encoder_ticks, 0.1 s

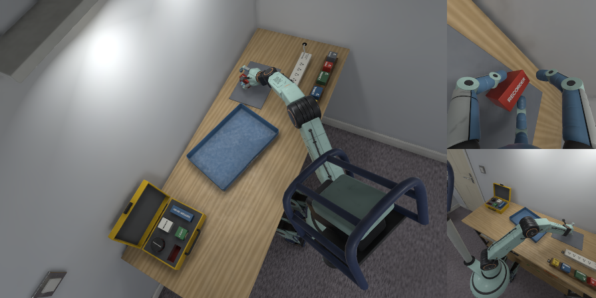R joints 44 38 76 79 23 -25, 604 -482 926, 75 -29 -59, -4 -91 40, 58, tips 0 -37 146, 32 18 147, -32 18 147. Torso joints 145. Base. Camera 123 391 2085, 30 -33 -90, -89 -44 -14
2547,2475,2908,2947,2310,1765,58,0,-37,146,32,18,147,-32,18,147,145,0,0,2048

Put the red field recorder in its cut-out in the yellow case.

2546,2477,2910,2956,2309,1756,58,0,-37,146,32,18,147,-33,18,147,145,0,0,2048
